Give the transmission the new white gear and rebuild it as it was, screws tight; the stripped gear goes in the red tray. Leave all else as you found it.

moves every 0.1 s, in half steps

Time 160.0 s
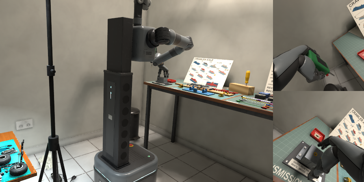C512 R570566740501600500578500563095t517491623i529602625m506602625r487540566e597485653 L549514812501600500428500430036t516482623i526430624m506430625r484413621e451465758

R506446501525508521500e535490457 L534494411500514500500
R507456502535510531500e539510443 L538494398501518502500
R507460505537512534500e537522437 L540494393501520502500
R507458509539512536500e531524439 L540496396500520500500
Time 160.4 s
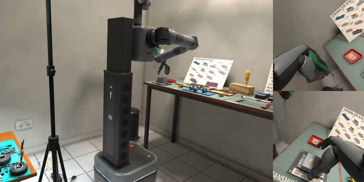C512 R570555742482596522582502558095t517491623i529602625m506602625r487540567e605485642 L557514791500600500420500439036t516482623i526430624m506430625r484413621e451463758

R506458513540510534500e525528442 L538498398499518498500
R504458515539510533500 L534498408499516498500
R504458515539512533500 L527496425500512500500
R504456515540512534500 L517496451
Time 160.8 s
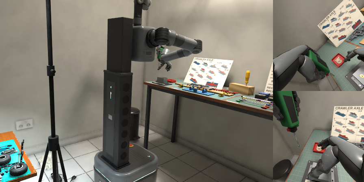C512 R571546746464579550585506552095t517491623i529602625m506602625r487540567e609493630 L564514772501600500414501449036t516482623i526430624m506430625r484413621e454463759

R504454517540512534500e499554457 L508496478
R502454519537512534500e490566462
R502452522539512533500e474592464
R503448523540512534500e455612469
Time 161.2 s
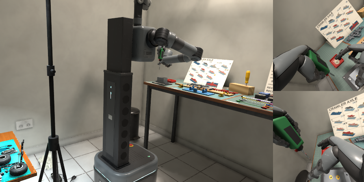C512 R571535751453550572587513547095t517491623i529602625m506602625r487540567e607507621 L565514769500600500414501450036t516482623i526430624m506430625r484413621e455463759

R504444525540512534500e437616479
R505446522537510530500e431604491
R505452519530510525500e433584503 L499498498e502494499
R504466515520508515500e448554506
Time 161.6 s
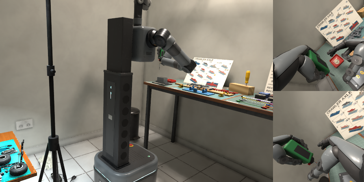C512 R571523756451519585587520546095t517491623i529602625m506602625r487540567e594528619 L565514769500600500414500449036t516482623i526430624m506430625r484413621e455463759

R502484509509504508500e473526504
hold
R499500498
hold
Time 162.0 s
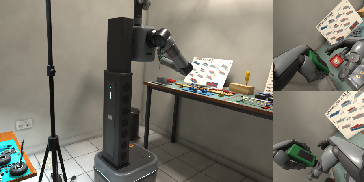C512 R572520757452514586587522545095t517491623i529602625m506602625r487540567e591531620 L565514769500600500414500449036t516482623i526430624m506430625r484413621e455462759

hold
hold
L497496500
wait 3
R495500507t500508501i500495500m500495500
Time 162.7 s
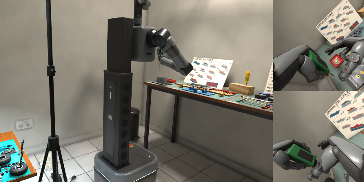C512 R572521757452514586587522545095t517491623i529602625m506602625r487540567e590531620 L565513769500600500414501449036t516482623i526430624m506430625r484413621e455462759

R490502516502500499500t500514501i499490500m500489500e478514517
R483504529t499513500i499490499m500489499e466522527 L498498501
R479506535t499510500i499490500m500489500e466516535
R476506537t500510500i499489500m500488500
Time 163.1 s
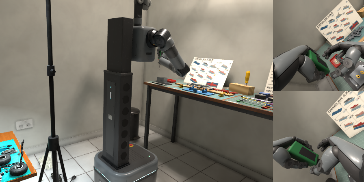C512 R569521761452514586587521545069t517505624i528591625m506591624r487540567e585534625 L565513769500600500414500449036t516482623i526430624m506430625r484413621e454462759

R478504536t500513500i499488500m500488500
R481504531i499490500m500490500
R486502521t500506499i500498499m500497499r500500499 L502496496
R489500512t501508499i500499500m500496500r500500497
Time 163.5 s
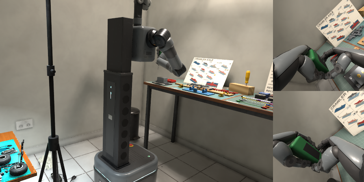C512 R565523769452514587587521545047t516515624i526577625m506579624r487540567e581535631 L564514770500600501414500449036t516482623i526430625m506430625r484413621e454462759

Rt501504499i500501500m500498500
hold
R494500502500498500500m500497500
hold
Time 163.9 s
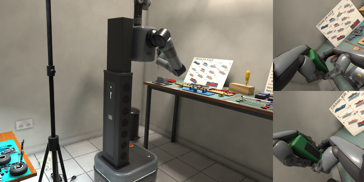C512 R565523769452515587587520545047t517515623i526578625m506580623r487540564e581535632 L564514770499600501414500449036t515482623i526430625m506430625r484413621e455462759

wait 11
Rt500502500m500499500
Rt499500500m500499500
Rt500499500i500501500m500501500
Rt500498500i500502500m500502501
Rt501498500i500503500m500503501
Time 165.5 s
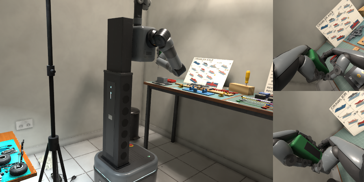C512 R565523769452515587587520545049t516514623i526578625m506581623r487540564e581535632 L564514770500600501414500449036t516482623i526430625m506430625r484413621e455462759

Rt500497500i500504500m500501500 L502496496499502498500
Rt500491500i501509500m500507500r500500501
Rt500486500i501513500m500515500r500500502
Rt500483500i501516500m500520500r500500502
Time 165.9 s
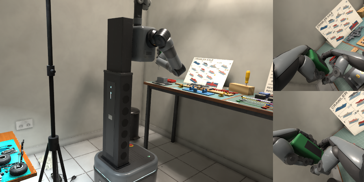C512 R564523770452514586587521545063t516508623i527586625m506588624r487540564e581534632 L565513769500600500414500450036t516482623i526430625m506430625r484413621e455462759

Rt500486500i501513500m500513500
Ri501508500m500504501r500500501
hold
R504498492
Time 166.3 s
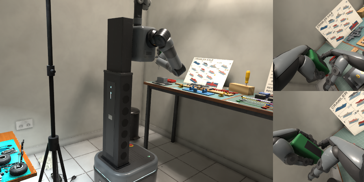C512 R564523770451514586587521545095t516491623i529602625m506603625r487540566e581534632 L565513769500600500414500450036t516482623i526430625m506430625r484413621e455462759

R512496480m500499500
R521494465e522500467
R527492450e529498453
R528492449e527498450
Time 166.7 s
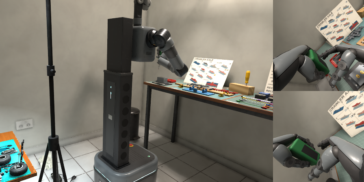C512 R568522763452515586587521545094t516491623i529601625m506602625r487540566e585534626 L565514769500600500414500450036t516482623i526430625m506430625r484413621e455462759

R525492457e520496458
R514494473e513498472
R504498489e506500488
Re502500499 L498498501
